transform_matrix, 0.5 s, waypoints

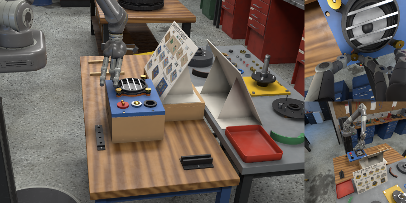R 460 108 979, -4 -7 -100, -40 -91 8, 17, tips 0 -23 175, 30 114 165, 0 17 177, -30 112 166. Base. Camera 168 -1448 1694, 26 84 -47, 96 -27 5
matrix: 0.914 -0.405 -0.041 0.460 -0.407 -0.911 -0.072 0.108 -0.008 0.083 -0.997 0.979; gripper: 0.017; thumb: 0.000 -0.023 0.175; index: 0.030 0.114 0.165; middle: 0.000 0.017 0.177; ring: -0.030 0.112 0.166
base: 0.000 0.000 0.000

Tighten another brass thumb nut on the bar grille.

matrix: 0.769 -0.637 -0.055 0.462 -0.640 -0.766 -0.064 0.107 -0.001 0.084 -0.996 0.980; gripper: 0.002; thumb: 0.000 0.011 0.157; index: 0.030 0.099 0.174; middle: 0.000 -0.033 0.144; ring: -0.030 0.097 0.175
